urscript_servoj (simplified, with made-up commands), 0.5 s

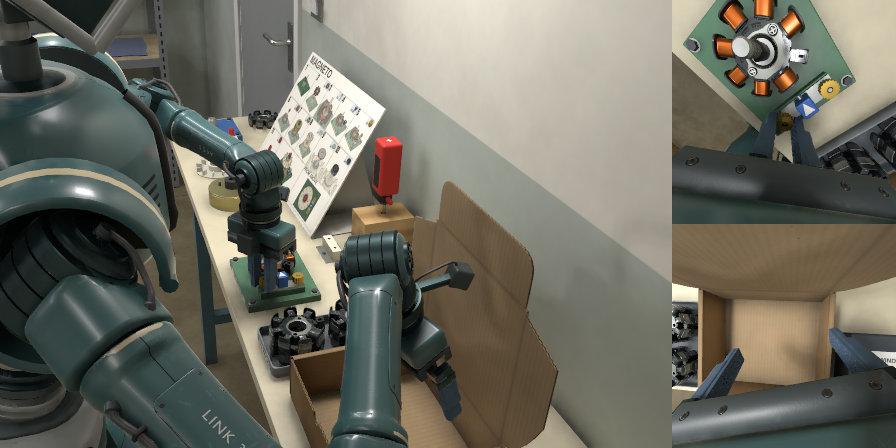R joints 46 50 -53 129 -127 93 49, 417 -178 149, 36 10 -93, 26 -97 0, 110. L joints 47 60 -73 127 -119 86 102, 323 227 46, 1 0 -100, 60 -80 0, 19. Torso joints 473. Base. Camera 95 -741 720, 30 82 -49, 94 -33 3
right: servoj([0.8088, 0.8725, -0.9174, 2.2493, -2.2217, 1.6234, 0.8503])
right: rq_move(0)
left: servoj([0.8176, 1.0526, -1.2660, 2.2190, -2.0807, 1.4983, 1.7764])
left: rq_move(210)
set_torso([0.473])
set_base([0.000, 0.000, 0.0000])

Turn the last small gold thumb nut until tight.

right: servoj([0.8064, 0.8730, -0.9187, 2.2483, -2.2241, 1.6209, 0.8497])
left: servoj([0.9259, 1.0837, -1.3935, 2.2182, -2.0540, 1.4335, 0.6079])
left: rq_move(220)
set_torso([0.474])
set_base([0.000, 0.000, -0.0003])
